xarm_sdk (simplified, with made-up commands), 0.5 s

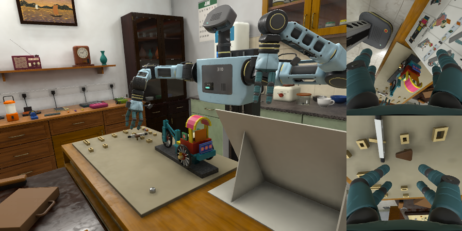R 460 -271 95, 26 -4 -96, 13 99 0, 50, tips 19 -33 131, 19 33 131, -19 33 131, -19 -33 131. L 302 362 282, 4 -8 -100, 87 49 -1, 112, tips 19 66 131, 19 -66 131, -19 -66 131, -19 66 131. Base. Camera 976 752 404, -59 -77 -23, -78 62 -6
right.set_servo_cartesian([460.2, -271.1, 95.4, -179.9, 15.3, 172.3])
right.set_gripper_position(384)
right.move_thumb(18.7, -33.5, 130.9)
right.move_index(18.6, 33.1, 131.1)
right.move_middle(-18.6, 33.2, 131.1)
right.move_ring(-18.6, -33.3, 131.0)
left.set_servo_cartesian([302.5, 362.1, 282.3, -179.6, 5.0, 119.4])
left.set_gripper_position(850)
left.move_thumb(18.6, 65.9, 130.9)
left.move_index(18.6, -65.8, 131.3)
left.move_middle(-18.6, -66.1, 130.9)
left.move_ring(-18.6, 66.3, 131.3)
base.move(0.0, 0.0, 0.0)

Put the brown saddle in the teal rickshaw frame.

right.set_servo_cartesian([456.8, -271.8, 80.6, -180.0, 15.1, 172.3])
right.set_gripper_position(388)
right.move_thumb(18.7, -33.7, 130.9)
right.move_index(18.6, 32.6, 131.4)
right.move_middle(-18.6, 33.5, 131.1)
right.move_ring(-18.6, -33.9, 131.2)
left.set_servo_cartesian([303.0, 362.2, 282.1, -179.6, 5.0, 119.4])
left.move_thumb(18.6, 66.0, 130.8)
left.move_index(18.6, -65.9, 131.2)
left.move_middle(-18.6, -66.2, 130.7)
left.move_ring(-18.6, 66.4, 131.3)
base.move(0.0, -0.1, 0.0)
